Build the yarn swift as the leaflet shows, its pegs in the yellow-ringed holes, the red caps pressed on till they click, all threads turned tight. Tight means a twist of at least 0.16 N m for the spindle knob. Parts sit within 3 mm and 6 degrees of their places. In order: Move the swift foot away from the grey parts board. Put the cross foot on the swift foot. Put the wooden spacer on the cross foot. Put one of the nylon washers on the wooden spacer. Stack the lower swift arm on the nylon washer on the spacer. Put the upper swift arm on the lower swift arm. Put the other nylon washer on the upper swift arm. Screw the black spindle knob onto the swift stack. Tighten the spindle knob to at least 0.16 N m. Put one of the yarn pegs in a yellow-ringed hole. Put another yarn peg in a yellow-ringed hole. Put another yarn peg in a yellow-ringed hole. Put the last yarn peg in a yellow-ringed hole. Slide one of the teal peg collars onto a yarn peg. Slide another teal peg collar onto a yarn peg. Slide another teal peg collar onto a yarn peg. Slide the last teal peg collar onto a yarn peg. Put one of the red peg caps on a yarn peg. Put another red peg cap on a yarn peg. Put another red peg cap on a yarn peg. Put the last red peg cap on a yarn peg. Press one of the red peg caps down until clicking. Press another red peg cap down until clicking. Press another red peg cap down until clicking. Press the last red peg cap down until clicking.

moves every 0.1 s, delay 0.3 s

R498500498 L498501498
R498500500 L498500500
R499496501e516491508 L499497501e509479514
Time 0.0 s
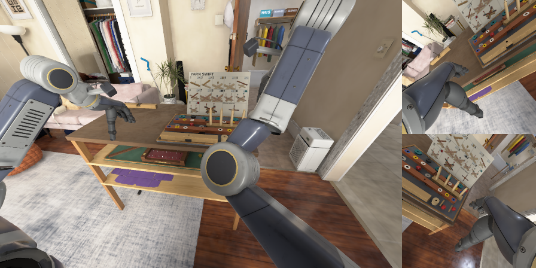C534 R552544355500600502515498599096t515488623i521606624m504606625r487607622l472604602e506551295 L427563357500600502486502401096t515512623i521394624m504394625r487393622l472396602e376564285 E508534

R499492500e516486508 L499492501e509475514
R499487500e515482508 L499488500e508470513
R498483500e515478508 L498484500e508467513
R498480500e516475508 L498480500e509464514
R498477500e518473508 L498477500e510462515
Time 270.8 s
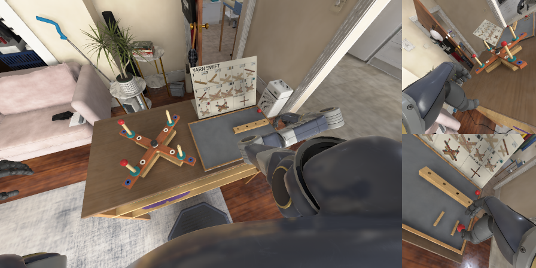C556 R608647357499600499468501595038t515520624i524573625m506573625r490540566l479539559e550616309 L361606278521591535452541422056t515489625i521418626m504418625r487417622l473416609e390595194 E481556

R500501499
hold
hold
hold
R500501500
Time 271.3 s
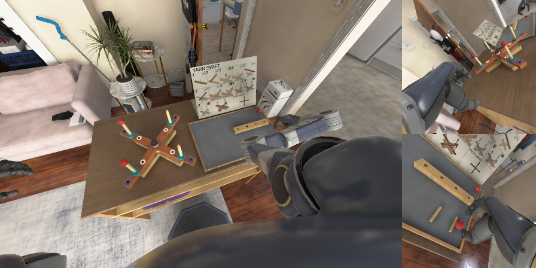C556 R610650357500600499468501595038t515520624i524573625m506573625r490540566l479539559e553616309 L361606278521591535452541422056t515489625i521418626m504418625r487417622l473416609e390595194 E481556

hold
hold
R500501499
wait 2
R501505499500504501500
R501510499500508500500
R501516499501508500500
R500521499501505500500t500503500i500496500m500496500
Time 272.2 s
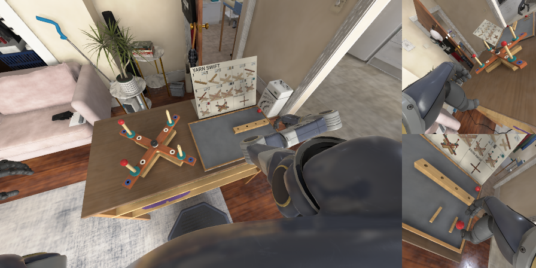C556 R610651357500600499468501595038t515520624i524573625m506573625r490540566l479539559e552616309 L361606278521591535452541422056t515489625i521418626m504418625r487417622l473416609e390595194 E481556

R500520500500503500500t500504500i500495500m500495500
R501515500t500504500i500495500m500495500
R501508499t500504500i500495500m500495500
R501504499t500504500i500495500m500495500
Rt500504500i500495500m500495500
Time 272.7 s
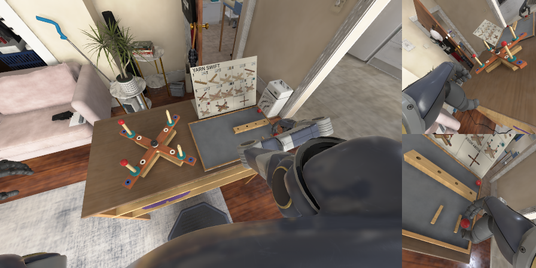C556 R610659357500600499479501598032t515522624i524570625m506570625r490540566l479539559e550619306 L361606278521591535452541422056t515489625i521418626m504418625r487417622l473416609e390595194 E481556

Rt500504500i500495500m500495500
Rt500499500i500495500m500497500
Rt500501500i500499500
Rt500509498i499497499m500497498r500500499
Rt501516496i499495498m500494497r500500497l500500498
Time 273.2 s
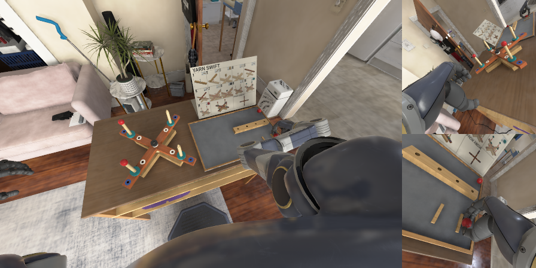C556 R610661357500600499479501598021t515527624i524563626m506563626r490540566l479539559e549620305 L361606278521591535452541422056t515489625i521418626m504418625r487417622l473416609e390595194 E481556

R500500499t502519494i499492497m500492496l501500497
R500494499t501512497i499495498m500494498r500500497
R497487500t501511497r500500497l501501497
R487481501500499500500r500500497e490496505
R474477501i499494498r500500497l500500498
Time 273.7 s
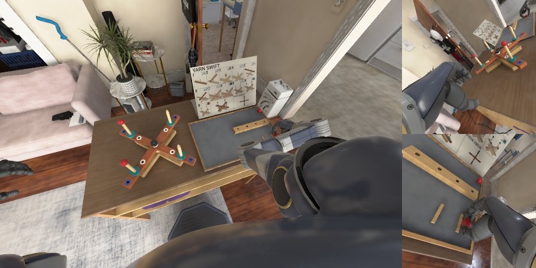C556 R610660357500600499479501598018t515529624i524561625m506562625r490540564l479539557e549620305 L361606278521591535452541422056t515489625i521418626m504418625r487417622l473416609e390595194 E481556

R460477502500499500500t501512497r500500497l500500498
R449479503t501514496i499493498m499493497l500500498
R443481503500499501500t502515496i498492498m499492497r499501498l500501498e467506484
R443484503500499501500t502516495m499492496e468504483
R443485503500499501500r500501499l500501499e472504481
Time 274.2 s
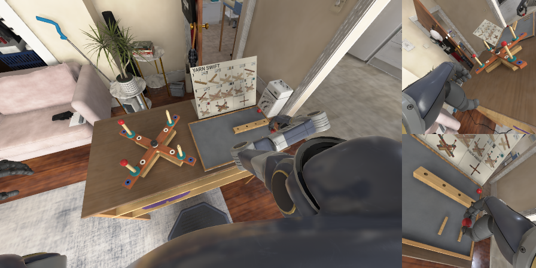C556 R599650358501600499478501598018t515529624i524562625m507562626r491540559l479540554e542620304 L361606278521591535452541422056t515489625i521418626m504418625r487417622l473416609e390595194 E481556

R442486503500498501500i499492497r500501499l500501499e475503481
R442486503e477501483
R443486503499499500500
R443485504499499500500r500501499
R442485504500498501500
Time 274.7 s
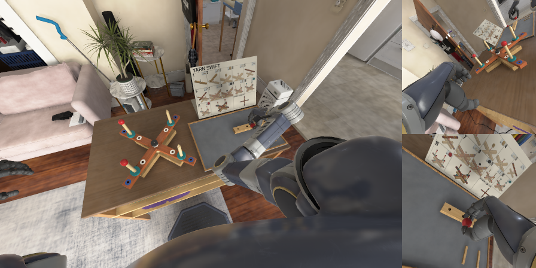C556 R567640360500600500476500597018t516529624i523562626m505562625r490541557l478541551e525624292 L361606278521591535452541422056t515489625i521418626m504418625r487417622l473416609e390595194 E481556

R442485503e479492493
R443486503e477490495
R443486503500499501500e478488497
R443485503500498500500e478487499
R443485503500498500500e477485501
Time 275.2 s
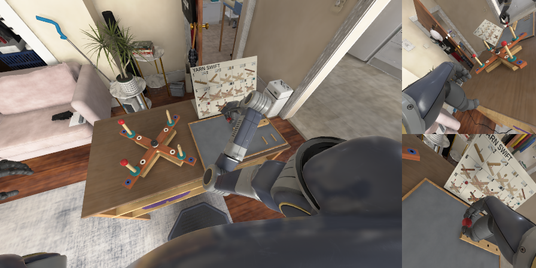C556 R535631362500600499474501596018t516529624i524561625m505562625r490542556l478541551e515624282 L361606278521591535452541422056t515489625i521418626m504418625r487417622l473416609e390595194 E481556

R443485503t500510497i499494498m501495498r499501500e476483502
R443485503500499501500e476481502
R443485503
R443485503500498500500i499495499m500495499
R443485503
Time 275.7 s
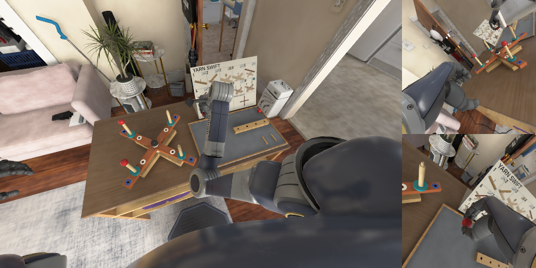C556 R502622364500600499472501596018t515529624i524561625m506562625r490543556l478541551e505618280 L361606278521591535452541422056t515489625i521418626m504418625r487417622l473416609e390595194 E481556

R447486503
R454487502501499501500t501512497i499494498m499494497
R466491501t501511497
R478494501
R490497500i499495498m500495498
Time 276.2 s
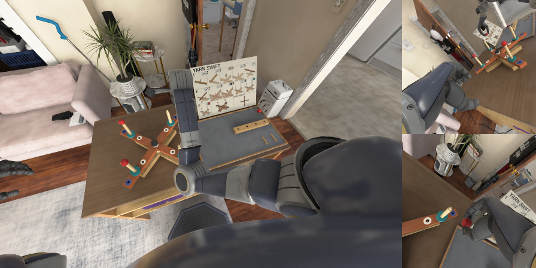C556 R471614367501600498470502595019t515528624i524561626m507562626r489543556l478541551e494608281 L361607278521591535452541422056t515489625i521418626m504418625r487417622l473416609e390595194 E481556

hold
hold
hold
R501501499
R501504500e496495500
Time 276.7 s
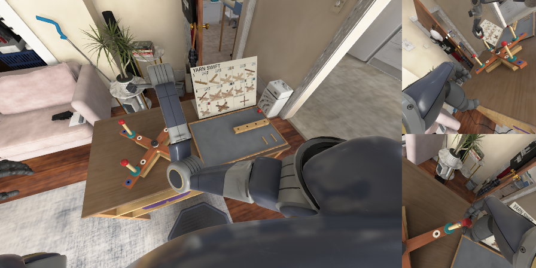C556 R460611367500600499469501595018t515528624i524561625m506562625r489543556l478541551e491603283 L362606278521591535452541422056t515489625i521418626m504418625r487417622l473416609e390595194 E481556

R501509500500500499500
R500512500
R500513500
R501511500
R502509500
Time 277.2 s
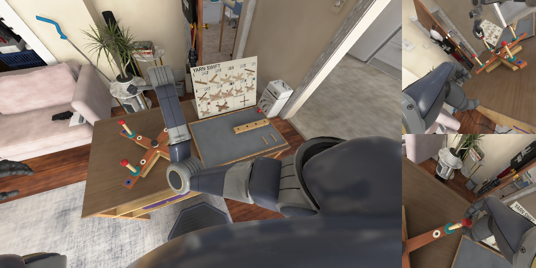C556 R459613368501600499469501595018t515528624i524561625m506562625r489543556l478541551e491604282 L362606278521591535452541422056t515489625i521418626m504418625r487417622l473416609e390595194 E481556

R502508499
R501507499
R501506499
hold
hold
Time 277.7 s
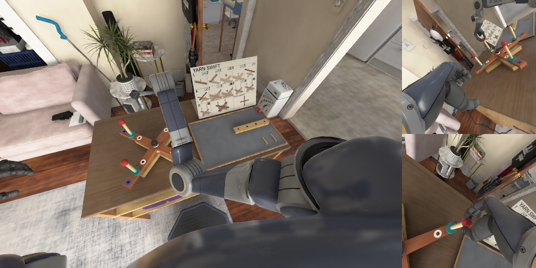C556 R459618368501600499469501595018t515528624i524561625m506562625r489543556l478541551e492606281 L362606278521591535452541422056t515489625i521418626m504418625r487417622l473416609e390595194 E481556

hold
hold
hold
R502500499
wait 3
Rt501506499i500497499m500497499
Rt500499500i500499500m500499500
Rt500498500i500502500m500501500
Rt500498500i500503500m500503500
